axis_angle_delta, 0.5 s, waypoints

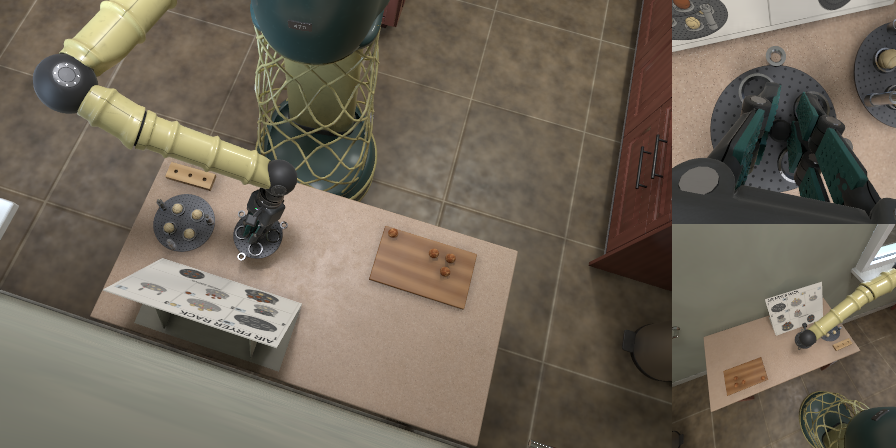R 665 -39 105, 37 -28 -89, -62 -78 -1, 19. Camera 1051 212 1442, -32 -3 -95, -18 98 3

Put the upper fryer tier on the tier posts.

position: -0.1 -3.8 2.1; rotation: 0.01 0.00 1.00 18.9; gripper: 0.9
